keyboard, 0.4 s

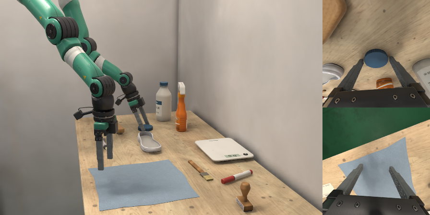R -179 463 1082, 0 100 0, 18 0 98, 80. L -77 527 1653, 38 92 -7, 19 0 98, 79. Base. Camera 545, 0 25 97, 100 0 0

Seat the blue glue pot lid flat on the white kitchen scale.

L> x14
